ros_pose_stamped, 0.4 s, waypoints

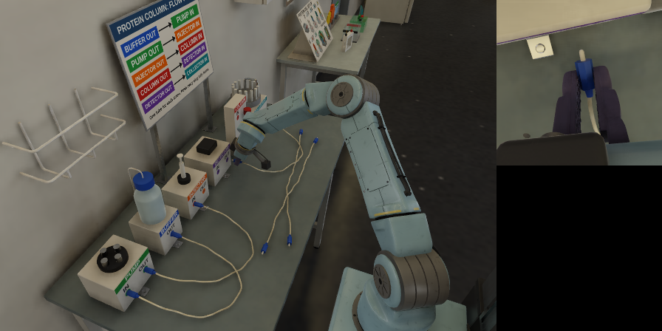R 607 -353 54, 38 -16 -91, 1 -98 17, 12. Base. Camera 192 491 821, 31 -70 -64, -92 -39 -2
pose: {position: {x: 0.6074, y: -0.3534, z: 0.0542}, orientation: {x: 0.977, y: 0.020, z: 0.193, w: 0.084}}
gripper: {position: 0.0123}
base: {forward: 0.0000, left: 0.0000, turn_left: 0.000}

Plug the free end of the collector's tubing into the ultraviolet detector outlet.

pose: {position: {x: 0.6182, y: -0.3496, z: 0.0526}, orientation: {x: 0.977, y: 0.020, z: 0.193, w: 0.084}}
gripper: {position: 0.0000}
